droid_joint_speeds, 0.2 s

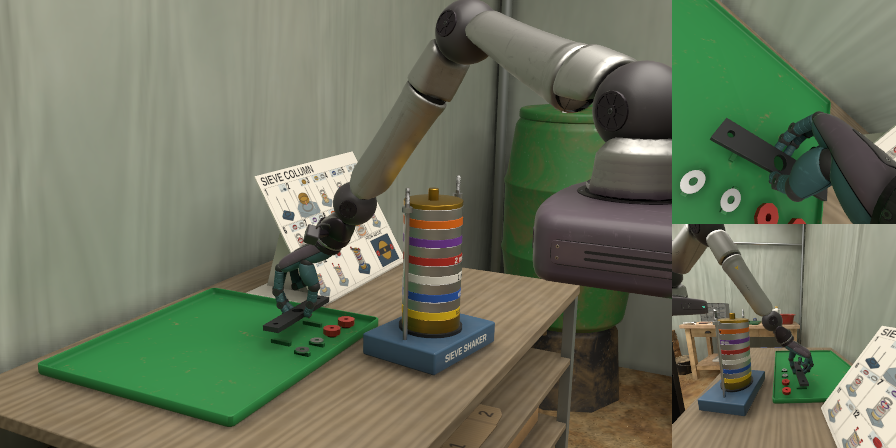R joints 30 75 17 75 -41 -3 11, 665 -152 57, 0 0 -100, 100 1 0, 26, tips 15 24 124, 24 65 126, 6 66 125, -10 41 56, -22 41 51. Torso joints 846. Base. Camera -113 1058 551, 48 -84 -23, -87 -50 0

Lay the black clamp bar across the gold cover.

[0.06, -0.27, -0.02, 0.27, 0.04, 0.00, 0.02, 0.88, 0.000, 0.000, 0.000, 0.000, 0.000, 0.000, 0.000, 0.000, 0.000, 0.002, 0.009, -0.004, 0.000, 0.000, 0.000, 0.000, 0.000, 0.000, 0.00]
